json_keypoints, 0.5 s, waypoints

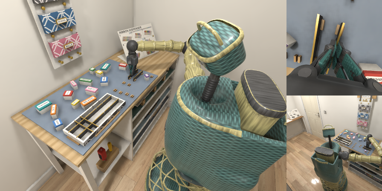R 559 -492 45, 0 0 -100, 97 -26 0, 3. Base. Camera 195 574 768, 18 -73 -66, -96 -27 3
{"arm": {"points": [558.4, -491.9, 164.7, 547.4, -488.7, 44.7, 569.9, -494.7, 44.7]}, "base": [0.0, 0.0, 0.000]}

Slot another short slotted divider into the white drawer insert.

{"arm": {"points": [558.2, -491.4, 193.9, 549.0, -488.6, 73.9, 568.4, -493.8, 74.0]}}
